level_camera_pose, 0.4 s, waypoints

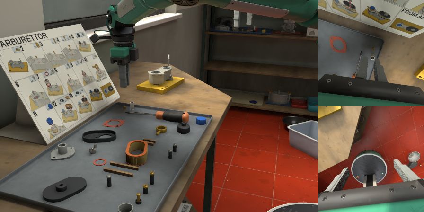R 336 145 1359, 0 100 0, 60 0 80, 110. L -109 304 1047, 1 100 -1, 24 0 97, 16. Base. Camera 404, 0 34 94, 100 -1 0
R584536590500600500560500580110 L473576512501600499524500597016 B500500500

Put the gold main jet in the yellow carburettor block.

L471581512500600499523501597016
